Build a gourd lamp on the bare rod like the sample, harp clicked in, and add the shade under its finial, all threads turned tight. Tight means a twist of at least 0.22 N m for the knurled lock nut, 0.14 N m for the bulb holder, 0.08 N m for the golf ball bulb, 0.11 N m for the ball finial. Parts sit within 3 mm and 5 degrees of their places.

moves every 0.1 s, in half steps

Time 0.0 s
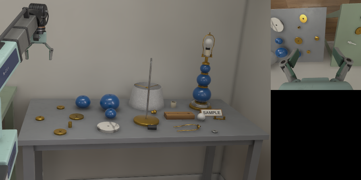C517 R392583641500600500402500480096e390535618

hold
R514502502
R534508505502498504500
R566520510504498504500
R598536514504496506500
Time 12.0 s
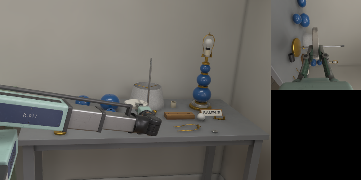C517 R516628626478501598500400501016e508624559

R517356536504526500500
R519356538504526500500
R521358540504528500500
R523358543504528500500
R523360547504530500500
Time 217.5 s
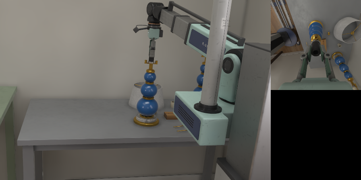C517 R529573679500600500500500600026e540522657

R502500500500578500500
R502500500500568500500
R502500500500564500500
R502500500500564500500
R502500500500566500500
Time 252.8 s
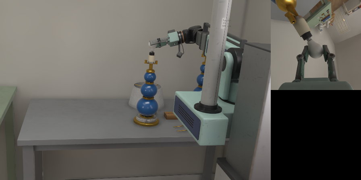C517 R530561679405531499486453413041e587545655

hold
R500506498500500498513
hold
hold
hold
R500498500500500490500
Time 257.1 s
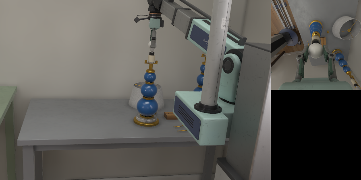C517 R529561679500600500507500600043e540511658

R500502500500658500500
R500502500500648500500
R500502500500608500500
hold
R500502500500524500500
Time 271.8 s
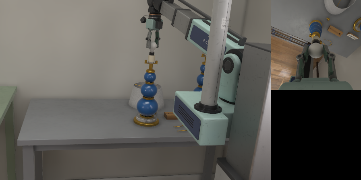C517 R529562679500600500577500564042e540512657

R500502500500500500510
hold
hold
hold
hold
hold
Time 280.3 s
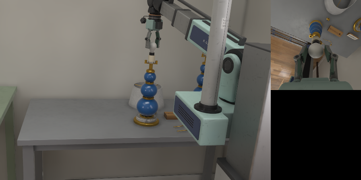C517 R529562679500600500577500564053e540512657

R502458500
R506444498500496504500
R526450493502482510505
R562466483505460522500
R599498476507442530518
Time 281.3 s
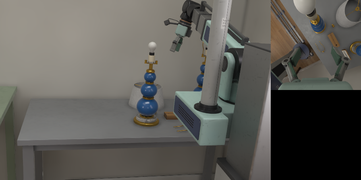C517 R560569673470595497530512595090e579518651

R598628486501460526504
R590634486499464526500
R586638488499468526500
R580642488499470528500
R576644490501474528500
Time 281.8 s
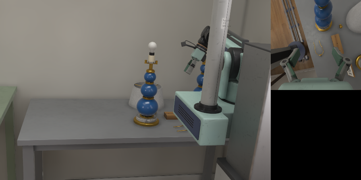C517 R578597671454588487503516599093e602545653

R572646492501476528500
R568648492501480528500
R564648491503482530500
R562650491505484530500
R560652491507486530500
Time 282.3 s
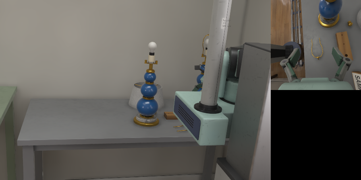C517 R591627669438576481486513598093e621575655

R554650491511488530500
R548644491513488528500
R538624493513490524500
R526598493512490518500
R516566494508494512500
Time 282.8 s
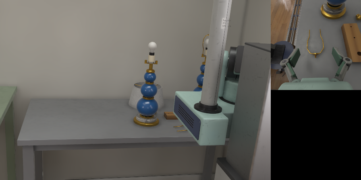C517 R600653668426565482477502597093e635604656

R508536496
R502516498502498502500
R500504500
hold
hold
R484512496
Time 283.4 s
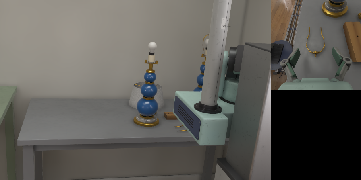C517 R600656667425564482476500597093e637609656

R466528489500502500500
R450542487
R444548485
R450544489
R460536491
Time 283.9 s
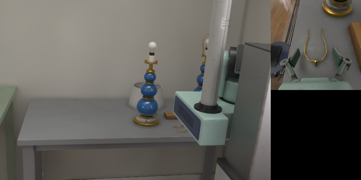C517 R591664665425564482477500597093e630615653

R476522493
R488510498
hold
hold
R500500500500500500460
R500500500500500500460
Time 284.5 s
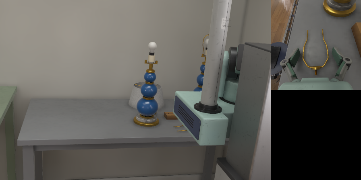C517 R588666664425564482477500597093e627618653

R500500500500500500460
R500500500500500500460
R500500500500500500460
R500500500500500500490
R500500500500500500490
R500500500500500500490
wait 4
R500484500
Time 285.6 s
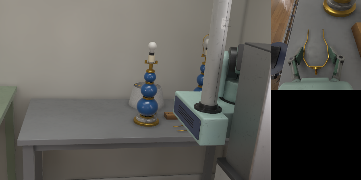C517 R588666664425564482477500597074e627618653

R498466500500498498500
R494450500506490490500
R484438500514480480500
R464418499527462467500
R444394501537448457500
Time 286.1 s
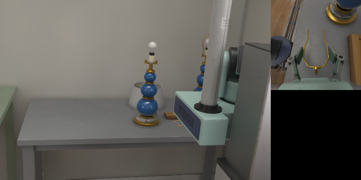C517 R585654664436574479464495593074e621605653

R430376498545438451500
R424366498549436451500
R422360496553438453500
R420358496553440455500
R420356494553442459500
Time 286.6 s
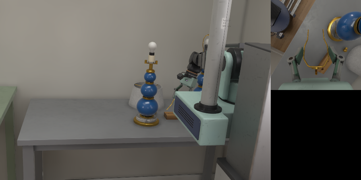C517 R570627664474596490424486564074e591571646

R420356494553444461500
R420356496553446465500
R422354496553450467500
R422354500553454469500
R422354502553456471500
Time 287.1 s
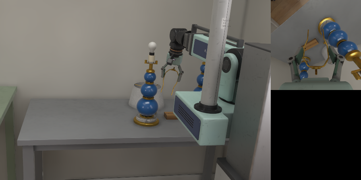C517 R554597663496597522404490527074e567545629

R420354506553458471500
R420354510551462473500
R420356520547468477500
R421360530542472483500
R425374546532480493500
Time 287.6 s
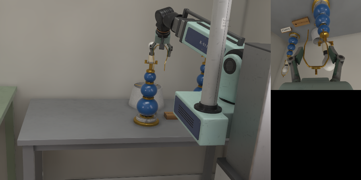C517 R538567666502585553400502501074e551527616

R433396558522488499500
R448436565512496502500
R467472561504500502500
R485494544
R495500524500502500500
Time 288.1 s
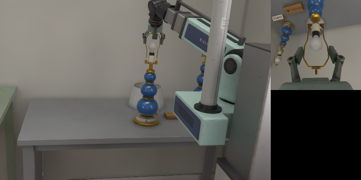C517 R529557677500581558400501499074e543518623

hold
hold
hold
R498508502
R498514504
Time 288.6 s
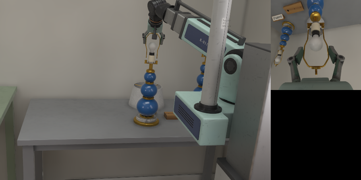C517 R529558677501581558400501499074e542518624

R498520504
R500522502
R500522500
R500520500
R500514500
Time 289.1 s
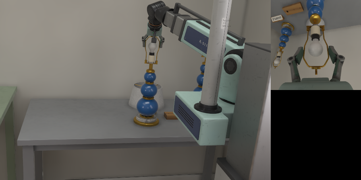C517 R529562678501581558400501499075e542522625

hold
hold
hold
R500504500
R500508500
R500512500
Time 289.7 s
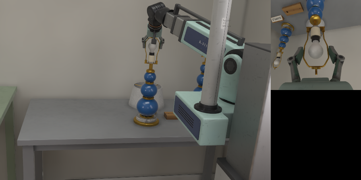C517 R529563678501581558400501499075e542523625

R500512500
R500514500
hold
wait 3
R500506502
R500500502
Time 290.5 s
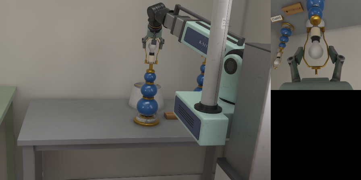C517 R529563678500581559400501499075e542524624

R500498502
R500496502
hold
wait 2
R500498502
R500500502500502500521
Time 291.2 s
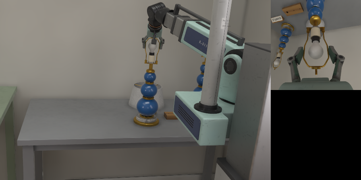C517 R529563678500581558400501499074e543523624

hold
hold
hold
hold
hold
R498486488
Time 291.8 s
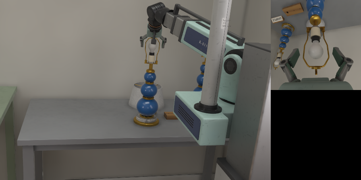C517 R529563678501581558400501500096e542523625

R499472478
R501456466500498498500
R507450462502494498493
R541450459502482496500
R579462462504470494461
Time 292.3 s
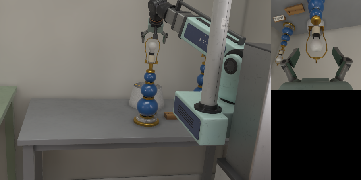C517 R530555672500581559400502497089e544517619

R614488487500460488500
R630518521496456482460
R615552565488458480478
R590578598482460480480
R557594619480462482500
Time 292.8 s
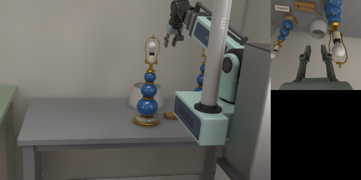C517 R553560677492584554406512468025e566519625

R531604631478464483497
R509606634478466487500
R493608634480466490500
R479608634482466494500
R471608631482468496500
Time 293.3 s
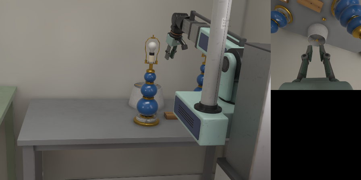C517 R555581704489591539418513444022e568533659

R461606631484468498500
R455606629486468498500
R447606627488468498500
R443608625488470500500
R437608623488470502500
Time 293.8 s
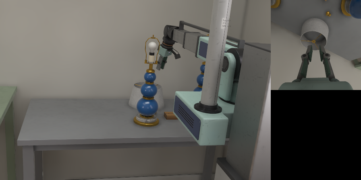C517 R545603731483595526433508426022e561549692

R433608618490470502500
R431606608490468502500
R434600596492470504500
R444586575494474504500
R459568551496480504500
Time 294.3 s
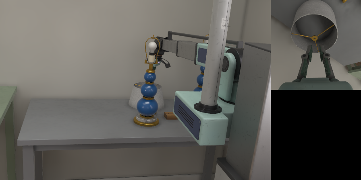C517 R532624752477596515450501413022e552567720

R475542527
hold
hold
R498500500500498500500
hold
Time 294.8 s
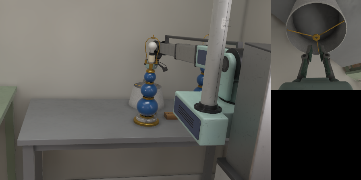C517 R529629755475596513455500411022e550572724

hold
R500500500
R498504500500498500500
R496510500500490500500
R492516498500484500500
R490520498500482500500
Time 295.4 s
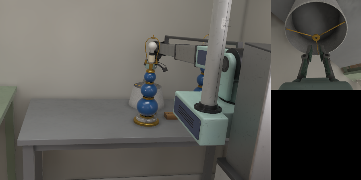C517 R528631755475596511459500409022e549573725

R488526500500484500500
R488536502
R488542504
R490540504
R492528504
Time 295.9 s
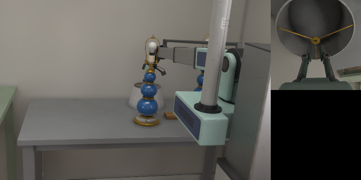C517 R526638756474596510466500406022e547579726

R496514502
hold
R500502500
R500502500500500500478
hold
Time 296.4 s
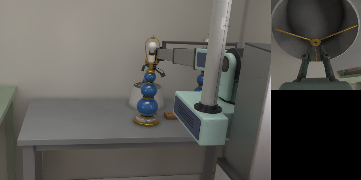C517 R525639756474596510465500406021e547581727

hold
hold
hold
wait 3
R500482500
R500464500
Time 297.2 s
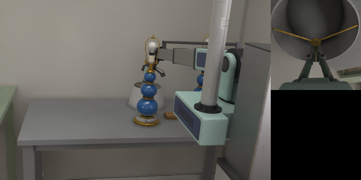C517 R525639756474596510465500406003e547581727

R502444500
R502430496500502500500
R504418492500504500500
R506406486500506500500
R508390482500506500500
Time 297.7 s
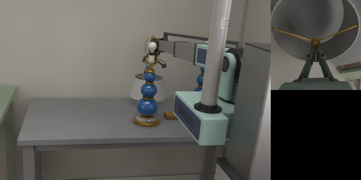C517 R526623754475596510463500407003e547568725

R509380478500508500500
R507370474500508500500
R505364472500510500500
R503362470500510500500
R503360472500510500500
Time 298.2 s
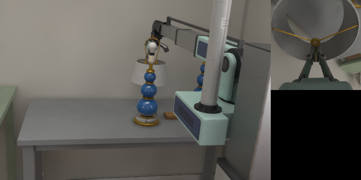C517 R527596749475596512457500409003e548545719

R501360472500510500500
R499360470500510500500
R495360470500510500500
R493360468500510500500
R489362466500512500500
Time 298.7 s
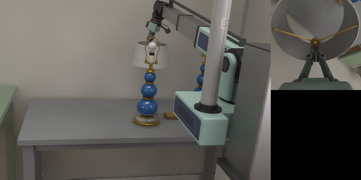C517 R526568743476596514451501413003e548520713

R487362464500512500500
R485362464500512500500
R485364462500512500500
R483366458500514500500
R481368452500516500500
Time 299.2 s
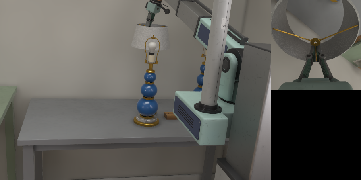C517 R523540735478596516443501418003e545495705

R477370443500516500500
R475374435498518500500
R478384423500520500500
R480400410500524500500
R485432390500524500500
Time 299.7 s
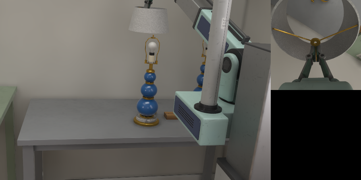C517 R519516720480596519432501427003e539473691

R493468376500526500500
R505512374500524500500
R515546378500524502500
R523576390498520500500
R526594403498518500500
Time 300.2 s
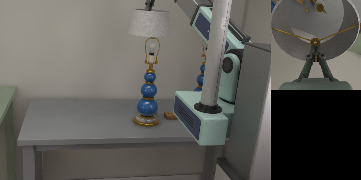C517 R521521696483596522421500439003e540476665

R528608419500514500500
R526612435500512500500
R519600454500510500500
R511580472
R506550486
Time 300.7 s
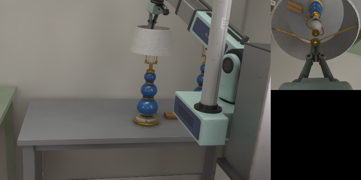C517 R525542685485596524416500445003e544495651

hold
hold
hold
hold
R498508500
R498514502
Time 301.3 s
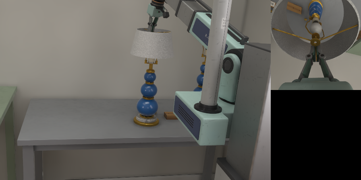C517 R526544685485596524416500445003e545498651

R498520502
R500520500
R502514500
R502508498
R500502500
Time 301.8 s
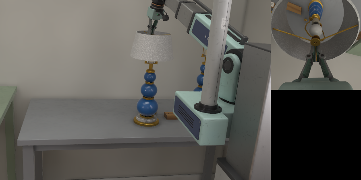C517 R526547685485596524416500445003e545501651

hold
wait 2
R500510500
R500518500
hold
R500510500
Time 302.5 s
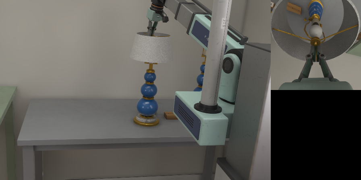C517 R525549685485596523416500445003e545503651

hold
hold
R500502500500502500514
hold
hold
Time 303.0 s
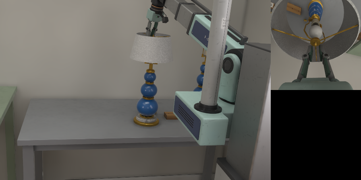C517 R525550685485596523416500446020e544503651

hold
R502498498
R504482496
R506464490
R510442490500502504500
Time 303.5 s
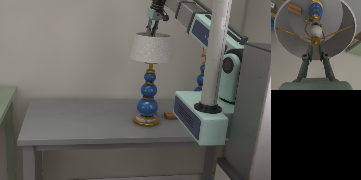C517 R526546684485596524416500446020e545502650

R520432494498508512503
R543436525493530528500
R571452560487552542511
R594484592479570550500
R604516608473580551507
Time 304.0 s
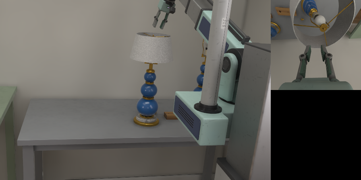C517 R538537693470593523407476473034e559494657

R600554608465580549500
R590586602461576545504
R578614590459570541500
R566632576457566535500
R553646561455560531500
